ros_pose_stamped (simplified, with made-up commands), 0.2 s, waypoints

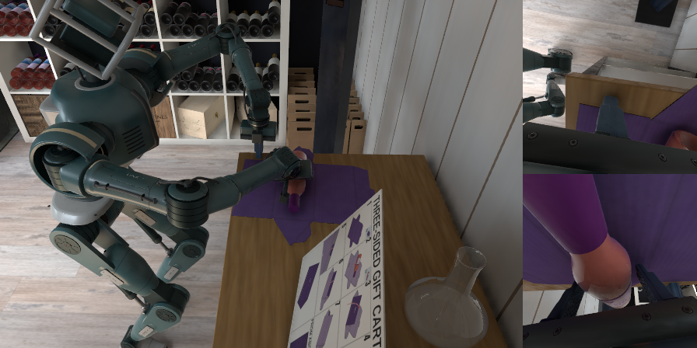R 551 69 30, 10 63 -77, -98 -5 -17, 78. L 417 187 14, -1 2 -100, 100 4 -1, 0. Base. Camera 608 -882 834, -13 76 -64, 99 16 -1
right_pose: {position: {x: 0.5507, y: 0.0695, z: 0.0297}, orientation: {x: -0.699, y: 0.628, z: 0.185, w: 0.288}}
right_gripper: {position: 0.0780}
left_pose: {position: {x: 0.4170, y: 0.1872, z: 0.0144}, orientation: {x: -0.694, y: -0.720, z: -0.002, w: 0.011}}
left_gripper: {position: 0.0000}
base: {forward: 0.0000, left: 0.0000, turn_left: 0.000}

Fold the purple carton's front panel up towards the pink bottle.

right_pose: {position: {x: 0.5494, y: 0.0565, z: 0.0442}, orientation: {x: -0.699, y: 0.628, z: 0.185, w: 0.288}}
left_pose: {position: {x: 0.4168, y: 0.1872, z: 0.0146}, orientation: {x: -0.694, y: -0.720, z: -0.002, w: 0.011}}
base: {forward: 0.0001, left: -0.0001, turn_left: 0.000}
